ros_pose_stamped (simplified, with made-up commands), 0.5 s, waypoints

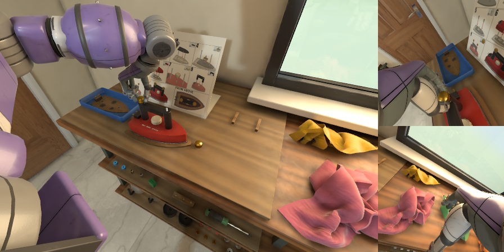R 462 -202 218, 0 0 -100, 100 0 0, 96, tips 15 -12 123, 21 106 124, 4 106 125, -13 107 122. L 425 480 148, 0 0 -100, 31 -95 0, 18, tips 16 -29 124, 24 -63 126, 6 -61 125, -10 -40 65. Base. Head 41 43. Camera 175 54 458, 55 48 -68, 65 -76 0
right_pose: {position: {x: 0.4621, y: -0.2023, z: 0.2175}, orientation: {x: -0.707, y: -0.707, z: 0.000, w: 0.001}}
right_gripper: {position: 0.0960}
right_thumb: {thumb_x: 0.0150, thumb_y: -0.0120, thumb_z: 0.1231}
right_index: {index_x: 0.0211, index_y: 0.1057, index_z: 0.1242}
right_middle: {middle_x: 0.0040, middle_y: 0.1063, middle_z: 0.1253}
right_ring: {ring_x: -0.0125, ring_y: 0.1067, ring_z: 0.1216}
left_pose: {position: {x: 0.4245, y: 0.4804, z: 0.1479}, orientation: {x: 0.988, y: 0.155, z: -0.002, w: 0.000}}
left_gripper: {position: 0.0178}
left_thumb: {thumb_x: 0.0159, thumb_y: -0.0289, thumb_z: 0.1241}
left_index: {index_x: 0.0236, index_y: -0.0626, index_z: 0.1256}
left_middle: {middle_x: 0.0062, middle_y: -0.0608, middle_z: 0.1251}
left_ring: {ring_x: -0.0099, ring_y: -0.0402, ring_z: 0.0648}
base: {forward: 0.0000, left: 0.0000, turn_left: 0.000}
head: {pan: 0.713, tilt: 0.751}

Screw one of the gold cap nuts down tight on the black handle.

right_pose: {position: {x: 0.4614, y: -0.2017, z: 0.2179}, orientation: {x: -0.707, y: -0.707, z: 0.000, w: 0.000}}
left_pose: {position: {x: 0.4256, y: 0.4803, z: 0.1479}, orientation: {x: 0.917, y: -0.399, z: -0.002, w: 0.001}}
left_gripper: {position: 0.0028}
left_thumb: {thumb_x: 0.0161, thumb_y: -0.0440, thumb_z: 0.1201}
left_index: {index_x: 0.0225, index_y: -0.0541, index_z: 0.1227}
left_middle: {middle_x: 0.0062, middle_y: -0.0545, middle_z: 0.1221}
left_ring: {ring_x: -0.0098, ring_y: -0.0402, ring_z: 0.0593}
base: {forward: 0.0001, left: 0.0004, turn_left: 0.000}
head: {pan: 0.712, tilt: 0.751}
